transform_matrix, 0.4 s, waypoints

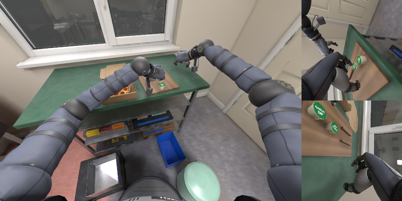R 797 -214 112, 59 -26 -77, 40 92 0, 37, tips 15 11 124, 15 83 126, 6 43 74, -10 40 66, -21 39 59. L 647 -26 90, 61 19 -77, -29 96 1, 37, tips 15 -11 124, 16 -83 125, 6 -43 74, -10 -40 67, -21 -39 59. Base. Head 0 46. Camera 131 0 444, 70 0 -72, 0 -100 0
right matrix: -0.705 0.398 0.587 0.797 0.305 0.917 -0.255 -0.214 -0.640 -0.001 -0.769 0.112; gripper: 0.037; thumb: 0.015 0.011 0.124; index: 0.015 0.083 0.126; middle: 0.006 0.043 0.074; ring: -0.010 0.040 0.066; little: -0.021 0.039 0.059
left matrix: -0.737 -0.288 0.612 0.647 -0.217 0.958 0.189 -0.026 -0.641 0.007 -0.768 0.090; gripper: 0.037; thumb: 0.015 -0.011 0.124; index: 0.016 -0.083 0.125; middle: 0.006 -0.043 0.074; ring: -0.010 -0.040 0.067; little: -0.021 -0.039 0.059
base: 0.000 0.000 0.000
head: 0.000 0.800

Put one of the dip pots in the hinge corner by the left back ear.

right matrix: -0.705 0.399 0.587 0.798 0.305 0.917 -0.257 -0.216 -0.641 -0.002 -0.768 0.112; gripper: 0.038; thumb: 0.014 0.010 0.124; ring: -0.010 0.040 0.065
left matrix: -0.735 -0.286 0.615 0.650 -0.217 0.958 0.186 -0.077 -0.643 0.004 -0.766 0.080; ring: -0.010 -0.041 0.066
base: 0.000 0.000 -0.001
